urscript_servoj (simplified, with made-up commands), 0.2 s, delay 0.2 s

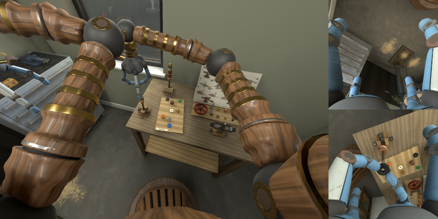R joints 11 89 -79 84 88 -101 158, 694 91 293, 0 0 -100, 9 -100 0, 24, tips 0 -23 163, 116 0 176, 0 21 163, -115 0 176. L joints -21 103 70 116 -107 -101 -44, 490 532 427, 5 1 -100, -56 -83 -4, 195, tips 0 110 179, 110 0 179, 0 -110 179, -110 0 179. Torso joints 303. Camera 113 -7 761, 61 -7 -79, -10 -99 0
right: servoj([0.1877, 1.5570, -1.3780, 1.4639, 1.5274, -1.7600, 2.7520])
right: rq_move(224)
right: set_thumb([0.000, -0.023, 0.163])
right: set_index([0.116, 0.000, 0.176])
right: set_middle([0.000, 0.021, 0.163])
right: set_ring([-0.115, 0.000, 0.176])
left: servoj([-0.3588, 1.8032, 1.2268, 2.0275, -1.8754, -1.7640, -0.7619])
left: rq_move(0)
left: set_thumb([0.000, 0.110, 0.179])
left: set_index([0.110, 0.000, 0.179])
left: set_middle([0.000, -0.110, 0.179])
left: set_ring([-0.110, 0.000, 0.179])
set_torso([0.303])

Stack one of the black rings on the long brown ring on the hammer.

right: servoj([0.1921, 1.5468, -1.3820, 1.4724, 1.5190, -1.7540, 2.7543])
right: rq_move(243)
right: set_thumb([0.000, -0.018, 0.160])
right: set_middle([0.000, 0.011, 0.156])
